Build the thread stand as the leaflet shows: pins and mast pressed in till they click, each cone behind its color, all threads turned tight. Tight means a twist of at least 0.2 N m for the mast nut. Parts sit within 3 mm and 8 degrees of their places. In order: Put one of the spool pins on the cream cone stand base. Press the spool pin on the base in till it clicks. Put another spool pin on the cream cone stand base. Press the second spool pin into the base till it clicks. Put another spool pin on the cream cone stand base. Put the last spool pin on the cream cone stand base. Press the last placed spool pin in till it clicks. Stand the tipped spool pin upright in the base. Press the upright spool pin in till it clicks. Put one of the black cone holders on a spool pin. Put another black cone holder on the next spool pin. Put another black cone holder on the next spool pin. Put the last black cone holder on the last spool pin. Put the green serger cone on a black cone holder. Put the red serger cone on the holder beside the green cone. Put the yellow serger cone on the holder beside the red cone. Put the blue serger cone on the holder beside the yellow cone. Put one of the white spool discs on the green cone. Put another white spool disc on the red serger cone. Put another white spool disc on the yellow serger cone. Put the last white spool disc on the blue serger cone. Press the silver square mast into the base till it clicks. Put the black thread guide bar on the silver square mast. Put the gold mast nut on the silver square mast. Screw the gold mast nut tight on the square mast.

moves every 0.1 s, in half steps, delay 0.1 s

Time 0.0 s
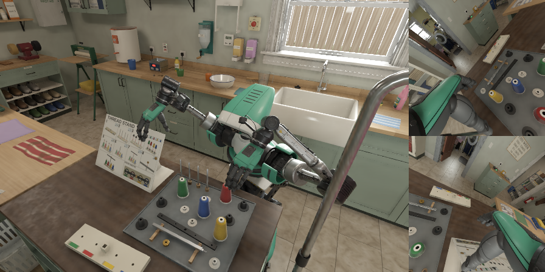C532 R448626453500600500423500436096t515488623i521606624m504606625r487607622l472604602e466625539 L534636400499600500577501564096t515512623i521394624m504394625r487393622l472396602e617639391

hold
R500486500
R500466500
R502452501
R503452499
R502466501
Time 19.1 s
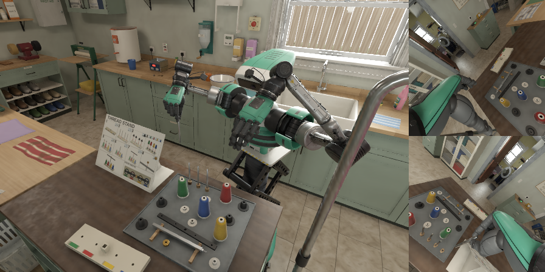C532 R472612464499600500466499406000t515536624i516554626m506544566r490539559l480538554e466607559 L535593400499600500577501564096t515512623i521394624m504394625r487393622l472396602e615600395

R498460499e504462498 L498460499e498460503
R498458499e504462498 L498458499e498460503
R500454500e505460496 L500454500e498458503
R500454500e505460496 L500454500e498458503
R500460500e504462498 L500460500e498460503
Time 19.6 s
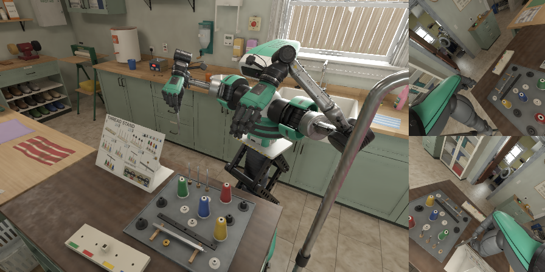C532 R472601464499600499466499406000t515536624i516554626m506544566r490539559l480538554e467597559 L534582400498600500577501564096t515512623i521394624m504394625r487393622l472396602e615590396

R500460500e502462497 L499460502e496462502
R500458500e503462495 L498458499e496460502
R498456499e503462495 L498456499e496460502
R498462499501500498500e502466494 L500462500e494464501
R500458500e502464494 L500460500e493464500
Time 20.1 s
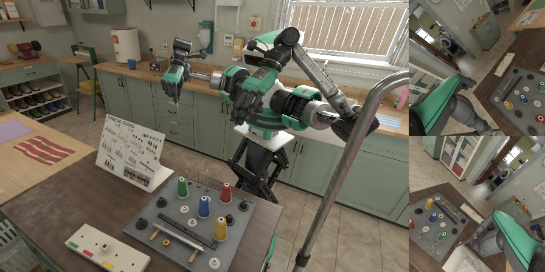C532 R472590464499600500466499406000t515536624i516554626m506544566r490539559l480538554e468587558 L534571400499600500577501564096t515512623i521394624m504394625r487393622l472396602e614580397

R500456500e501462496 L500456500e494460501
R500458500e501464496 L500456500e493460500
R500460500e501466496 L500460500e493464500
R500462500e500470493 L498464499e491468499
R500470500e499476494 L498472499e494472498
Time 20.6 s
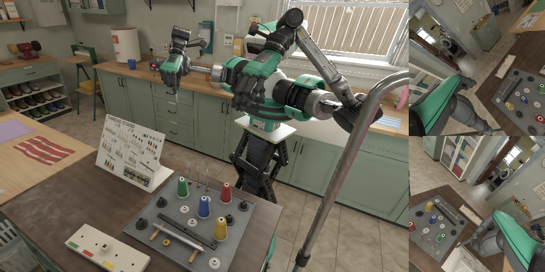C532 R471579464500600500466500406000t515536624i516554626m506544566r490539559l480538554e468578556 L534560400498600500577501564096t515512623i521394624m504394625r487393622l472396602e613570397

R500478500e499484494 L500476500e494480498
R500486500e499494494 L500486500e491488499
Re498504492 L500496500499500497500e487504498
Le493500500
hold
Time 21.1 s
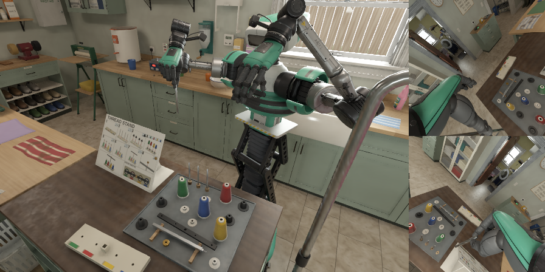C532 R471574464500600500466500406000t515536624i516554626m506544566r490539559l480538554e468575555 L534555400499600500577501564096t515512623i521394624m504394625r487393622l472396602e611567396

hold
L502496501
hold
B499499503
B497497507
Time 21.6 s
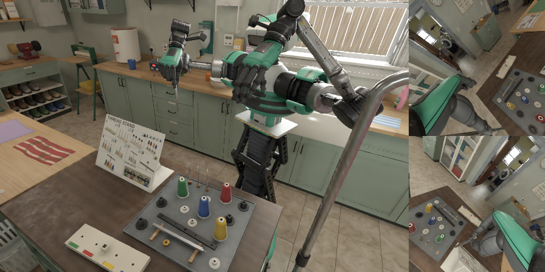C532 R471575464500600500466500406000t515536624i516554626m506544566r490539559l480538554e468575555 L534555400500600500577500564096t515512623i521394624m504394625r487393622l472396602e611566396

B494494513
B491491519
B489489525
B487486530
B485484535
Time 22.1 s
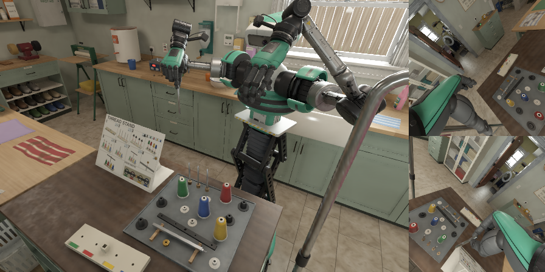C532 R474575463500600500471500404000t515536624i516554626m506544566r490539559l480538554e466575554 L540555402500600500573500568096t515512623i521394624m504394625r487393622l472396602e617566403

B482481540
B480479545
B478477550
B477475555
B475472560
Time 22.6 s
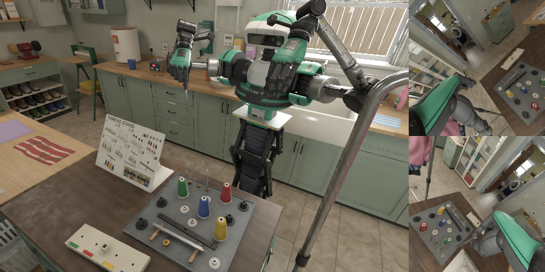C532 R483575462500600500485500401000t515536624i516554626m506544566r490539559l480538554e461575550 L557555411500600500562500578096t515512623i521394624m504394625r487393622l472396602e633566424

B473470564
B471468568
B470466571
B469464575
B467463578
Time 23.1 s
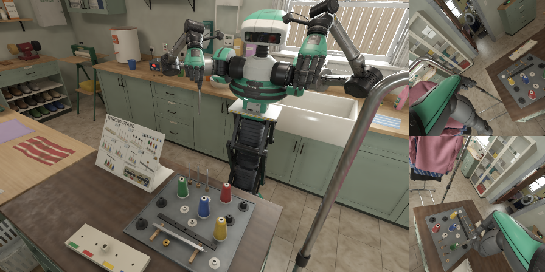C532 R497574462500600500509500400000t515536624i516554626m506544566r490539559l480538554e455575543 L581555430500600500542500591096t515512623i521394624m504394625r487393622l472396602e652566460

B466462581
B465461583
B465459586
B464458587
B463457589
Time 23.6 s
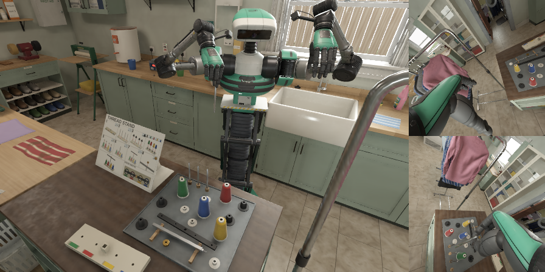C532 R514574467500600500537500407000t515536624i516554626m506544566r490539559l480538554e450575533 L603555461500600500514501599096t515512623i521394624m504394625r487393622l472396602e662566510

R494500498 B463457590
B463457591
B463457591
B462456591
B462456591
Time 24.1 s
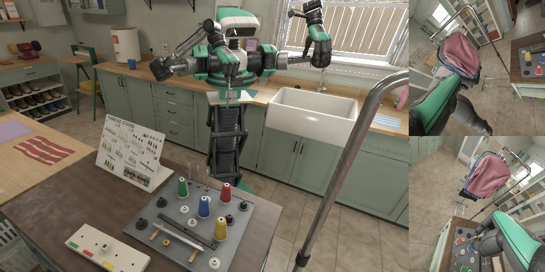C532 R529574478500600500565500424000t515536624i516554626m506544566r490539559l480538554e448575520 L616555501500600499482501598096t515512623i521394624m504394625r487393622l472396602e657566566

B463457590
B463458589
B463458588
L499500497500500500500 B464459586
B466459584
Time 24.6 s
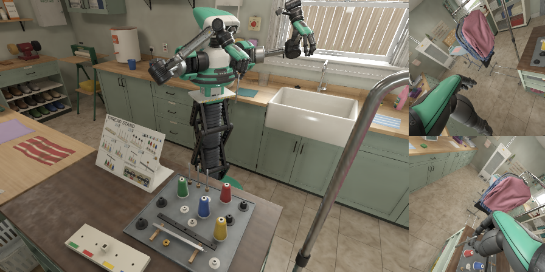C532 R540574494500600500586500448000t515536624i516554626m506544566r490539559l480538554e450575507 L615555543500600499452501588096t515512623i521394624m504394625r487393622l472396602e633566617

B466461582
B467462579
B468464576
L501500498 B470466573
B471468569
